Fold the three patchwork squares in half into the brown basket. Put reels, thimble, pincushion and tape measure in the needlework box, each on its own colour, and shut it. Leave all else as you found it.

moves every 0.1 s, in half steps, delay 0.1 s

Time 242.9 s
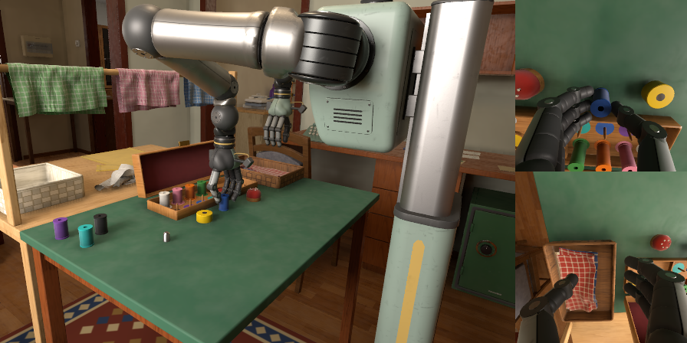C516 R520553553500600500447500415069t500456645i523543646m500543647r477543646e582462586 L476587489500600500441500419026t500523645i523480647m500479647r477479646e444481432

Lt500490497i500504499m500506498r500504499
hold
Lt500492497i500504499m500509497r500504499
Lm500511497
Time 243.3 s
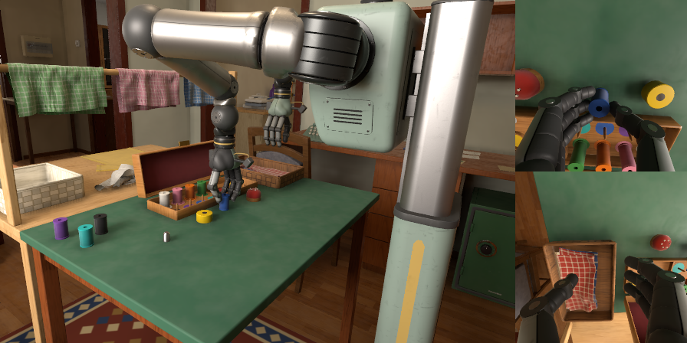C516 R520553553500600500447500415069t500456645i523543646m500543647r477543646e582462586 L476587489500600500441500419024t500518644i523483646m500477647r477482645e444481432

hold
Lt500494498
L501500497
L501492497
L501484497
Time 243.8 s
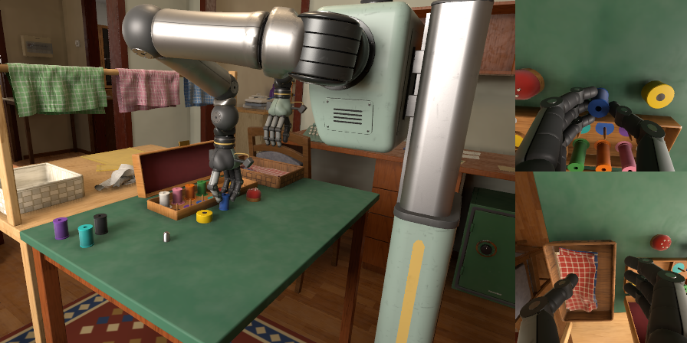C516 R520553553500600500447500415069t500456645i523543646m500543647r477543646e582462586 L476586489500600500441500419023t500518644i523486645m500477647r477484645e444481432

L501472497
L497460499
L483452507501500497500
L465452516500500493500
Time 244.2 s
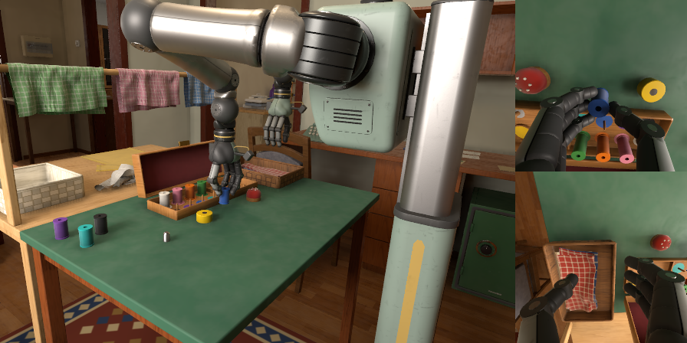C516 R520553553500600500447500415069t500456645i523543646m500543647r477543646e582462586 L475579489500600500441500419023t500518644i523486645m500477647r477485645e444476430

L444468523
L431490528e502486499
L442504524e503490505
L457506518
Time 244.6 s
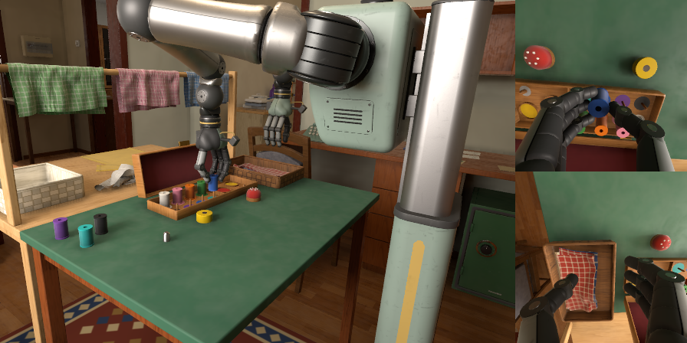C516 R520553553500600500447500415069t500456645i523543646m500543647r477543646e582462586 L465573494503600500441502419023t500518644i523486645m500477647r477485645e444473429

L479510508
L491512501
hold
hold
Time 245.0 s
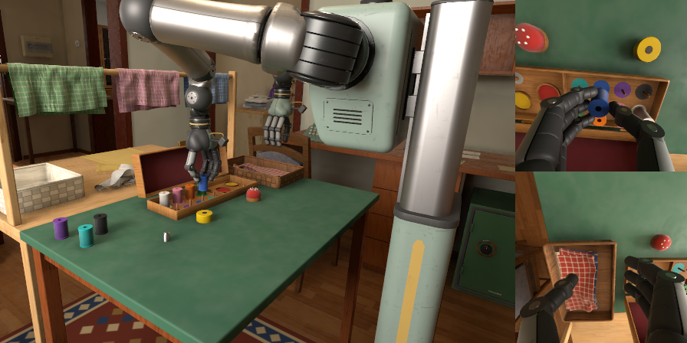C516 R520553553500600500447500415069t500456645i523543646m500543647r477543646e582462586 L459575497503600500441502419023t500518644i523486645m500477647r477485645e444474430

hold
L501504497503500501500
L501506497
L500508496504500500500
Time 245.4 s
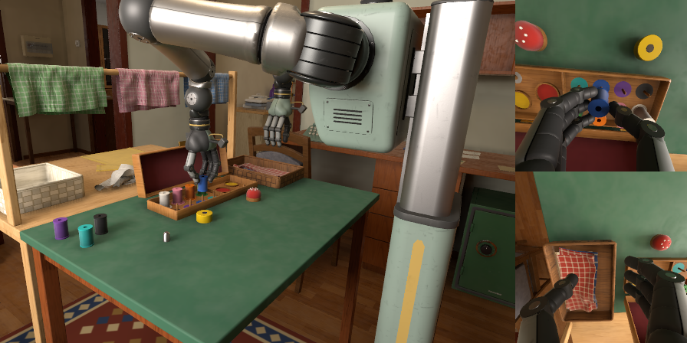C516 R520553553500600500447500415069t500456645i523543646m500543647r477543646e582462586 L458576497503600501441502419023t500518644i523486645m500477647r477485645e444474430

L498510497506500499500
L498512497504500500500
L500512496503500501500m500512496
L502512496
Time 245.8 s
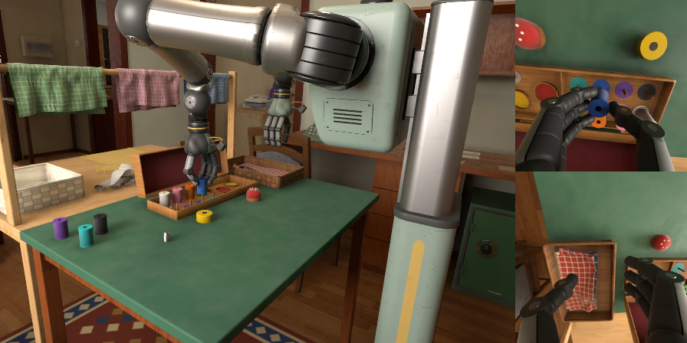C516 R520553553500600500447500415069t500456645i523543646m500543647r477543646e582462586 L458578497503600504441505420023t500518644i523486645m500477647r477485645e443476428

L501514497
L501514497
L501514497
L501516497
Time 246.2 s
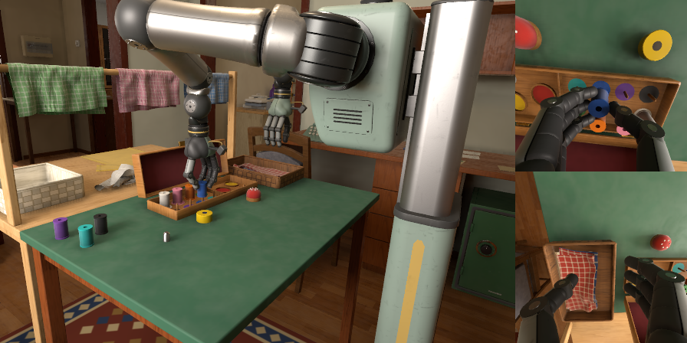C516 R520553553500600500447500415069t500456645i523543646m500543647r477543646e582462586 L458580496503600504441505420023t500518644i523486645m500478647r477485645e443477428

L501516497
L501516497
L501516497
L499514498
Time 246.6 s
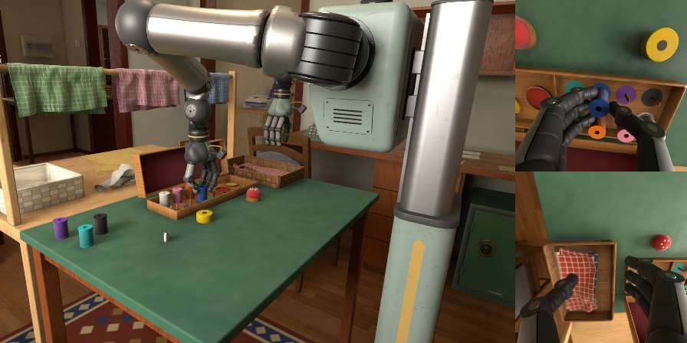C516 R520553553500600500447500415069t500456645i523543646m500543647r477543646e582462586 L458584496503600504441505420023t500518644i523486645m500478647r477485645e443479428

L500512500
hold
hold
hold
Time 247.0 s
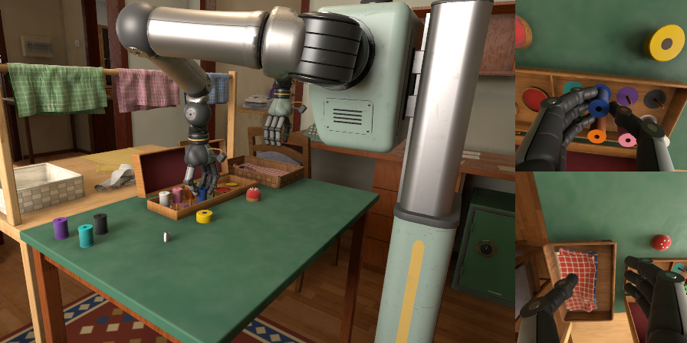C516 R520553553500600500447500415069t500456645i523543646m500543647r477543646e582462586 L458585497503600504441505420023t500518644i523486645m500478647r477485645e443481429

Lt500497499m500506498
Lt500499500m500501500
Lt500501500i500499500m500499500r500499500
hold
Lt500501500i500498500m500499500r500498500
Lt500501500
Lt500503500i500497500m500498500r500497500
Lt500507500i500492501m500495500r500493501
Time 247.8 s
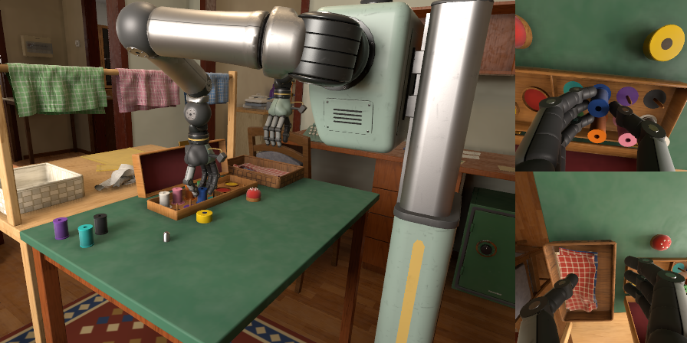C516 R520553553500600500447500415069t500456645i523543646m500543647r477543646e582462586 L458585497503600504441505420027t500520644i523484645m500475647r477483645e443481429

L503502498i500491501r500492501
Lt500506500i500492501m500498499r500493501
Lt500504501m500501500r500496501
Lm500502500
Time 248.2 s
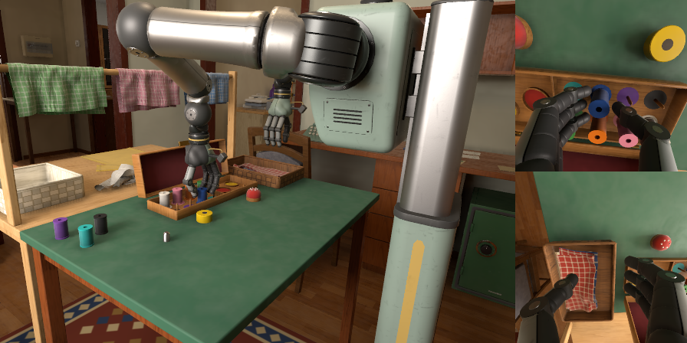C516 R520553553500600500447500415069t500456645i523543646m500543647r477543646e582462586 L458586497503600504441505420037t500526644i523476646m500471647r477476646e443481429

Lr500499501
hold
Lr500499500
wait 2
L501494497
L501486497t500501500i500498501m500499500r500499500
L501478497
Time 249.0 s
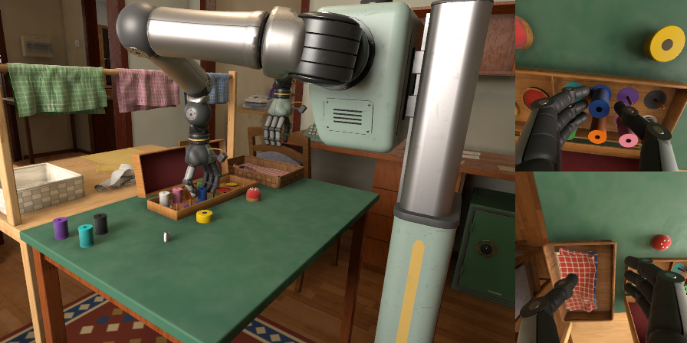C516 R520553553500600500447500415069t500456645i523543646m500543647r477543646e582462586 L458585497503600504441505420038t500529645i523474646m500473647r477473647e443481429

L497472495t500502500i500498500m500498500r500499500
L484464477497500502500t500503500i500497500m500497500r500497500
L471462454493500504500t500501500i500499500m500499500r500499500e496462470
L460470438495500503500t500503500i500496500m500497500r500496500e494466453
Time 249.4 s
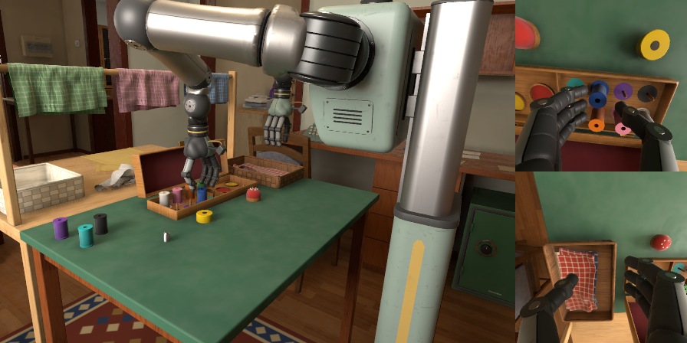C516 R520553553500600500447500415069t500456645i523543646m500543647r477543646e582462586 L457579495502600503441504420041t500530645i523472647m500471647r477472647e442477426

L450478430497500502500t500503500i500497500r500497500
L445486428
L444490431498500501500
L443492434
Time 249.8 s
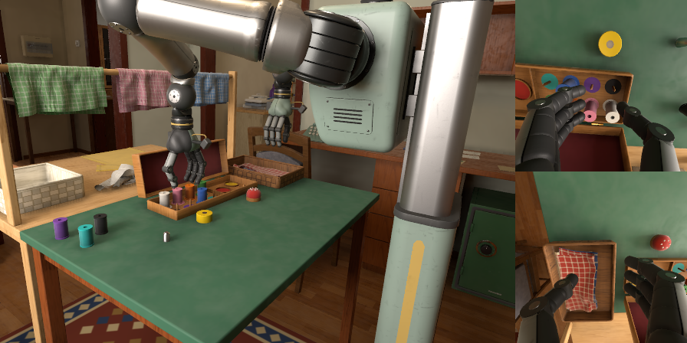C516 R520553553500600500447500415069t500456645i523543646m500543647r477543646e582461586 L446573481501600500441501420046t500533645i523468647m500469647r477468647e440472413

L441494435e499490438
L438496437e502488443
L437498439
L440502440
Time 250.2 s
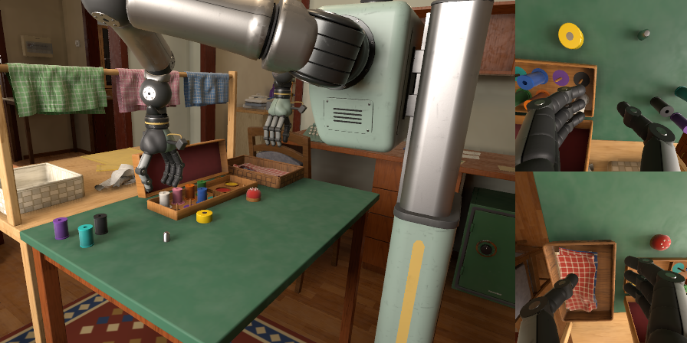C516 R519553553500600500447500415069t500456645i523543646m500543647r477543646e582461586 L433571467500600500441500419047t500533645i523468647m500468647r477468647e440470399

L438502441
L435502440501500502500
L431502441
L433504444e504498479
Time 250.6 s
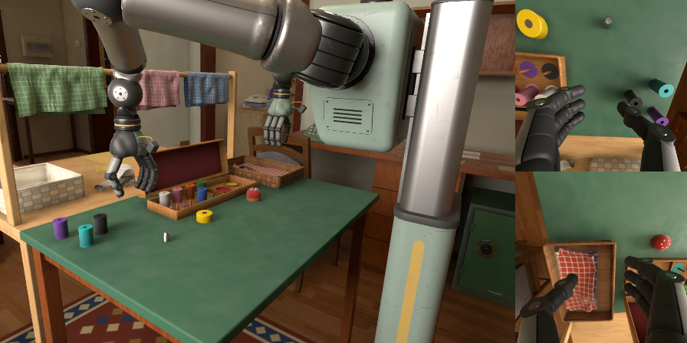C516 R519553553500600500447500415069t500456645i523543646m500543647r477543646e582461586 L419572454500600500441500420047t500533645i523468647m500468647r477468647e441471389

L442506452e503496489
L459510468
L476514482
L488516491
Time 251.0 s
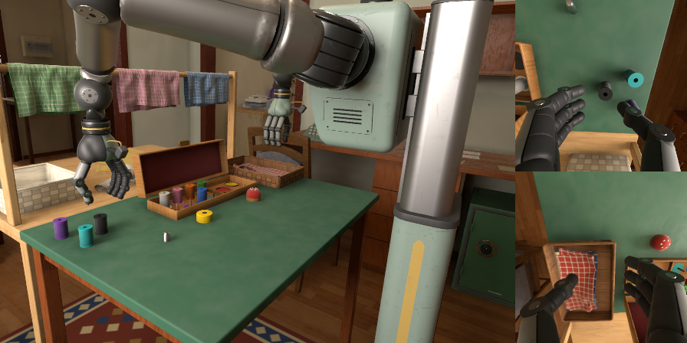C516 R519553553500600500447500415069t500456645i523543646m500543647r477543646e582461586 L406573443500600500441500419047t500533645i523468647m500468647r477468647e441472385

L496516498
L502512499
L502506499
hold
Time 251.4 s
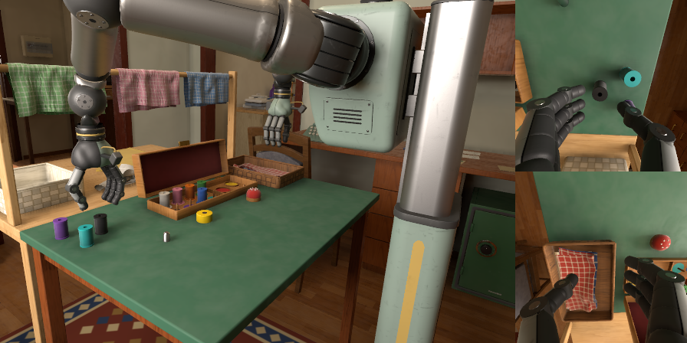C516 R519553553500600500447500415069t500456645i523543646m500543647r477543646e582461586 L405576443500600500441500420047t500533645i523468647m500468647r477468647e441473385

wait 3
L503500501
L504500502
hold
hold
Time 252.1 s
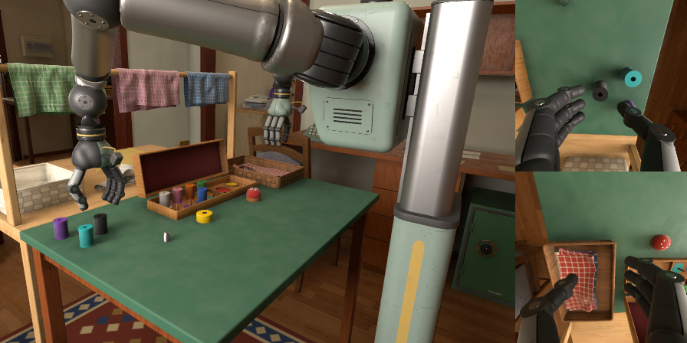C516 R519553553500600500447500415069t500456645i523543646m500543647r477543646e582461586 L405576443500600500441500419047t500533645i523468647m500468647r477468647e441473386

hold
L501510497
L502522496t500499500i500501500m500501500r500501500
L503532498t500496500i500502500m500502500r500502500
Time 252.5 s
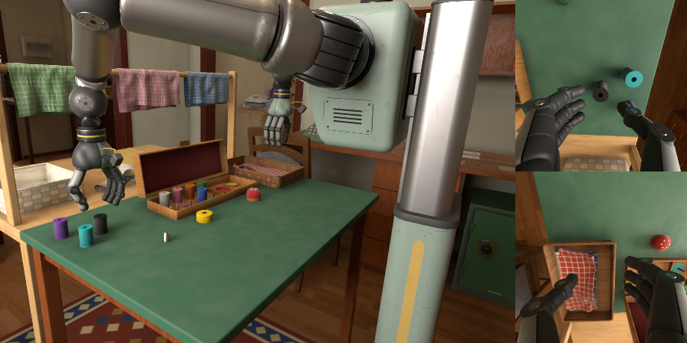C516 R519553553500600500447500415069t500456645i523543646m500543647r477543646e582461586 L405577443500600500441500419047t500533645i523468647m500468647r477468647e441474386

L502536499t500499500r500501500
L502534499t500499500i500501500
L503530498t500495499i500503500m500503500r500503500
L502520499t500498500m500502500
